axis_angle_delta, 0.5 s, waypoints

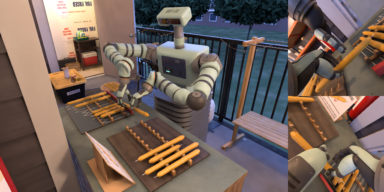R 493 -32 974, -39 0 -92, 92 -1 -39, 28, tips 13 19 105, 18 59 105, 4 60 106. L 479 15 945, 30 -2 -95, -95 2 -30, 15, tips 13 -26 104, 17 -53 105, 3 -54 105. Base. Camera 1080 711 1468, -63 -64 -44, -70 71 -4

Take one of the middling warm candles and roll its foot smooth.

right position: -1.1 -0.1 -2.6; rotation: 0.97 -0.24 -0.01 0.7; gripper: 2.8; thumb: 0.0 -0.1 0.0; index: 0.0 0.1 0.1; middle: 0.0 0.0 0.0
left position: 0.0 -0.1 0.1; gripper: 0.0; thumb: 0.2 -2.0 -0.7; index: 0.0 1.4 -0.5; middle: 0.0 0.5 -0.2
base: 0.0 0.0 0.0
